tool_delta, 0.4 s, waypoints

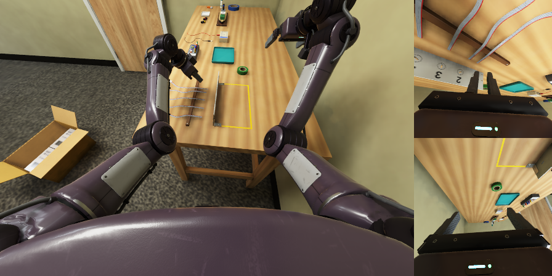R 292 244 590, -1 71 71, -100 0 -1, 110. L -40 398 607, 52 80 31, -47 -4 88, 18. Camera 468, 0 84 55, 100 0 0

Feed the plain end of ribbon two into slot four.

R500500500 L502494498522501529500
